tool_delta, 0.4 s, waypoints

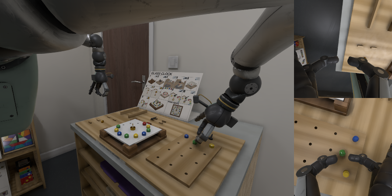R 185 251 467, -42 87 27, 42 -8 91, 22, tips 0 -21 129, 23 103 129, 0 19 131, -23 102 130. L -271 176 826, 0 100 -1, 75 -1 -66, 18, tips 0 19 129, 23 -103 129, 0 -17 130, -23 -102 129. Base. Camera 303, 0 22 98, 100 0 0

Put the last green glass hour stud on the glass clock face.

R494500507499528501499t500500500i500499500m500500500r500500500 L500500500500500500499t500500500i500500500m500501500r500499499 B500500500
